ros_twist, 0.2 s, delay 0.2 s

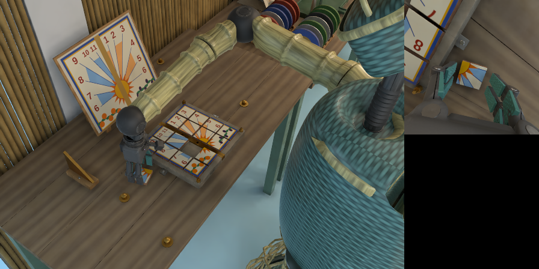R 597 254 39, 0 0 -100, -47 88 0, 71. Base. Camera -109 682 1095, 47 -48 -74, -71 -71 0

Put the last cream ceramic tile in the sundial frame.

twist: {linear: {x: 0.001, y: 0.000, z: -0.015}, angular: {x: 0.00, y: 0.00, z: 0.00}}
gripper: {position: 0.071}
cmd_vel: {linear: {x: 0.000, y: 0.000}, angular: {z: 0.00}}
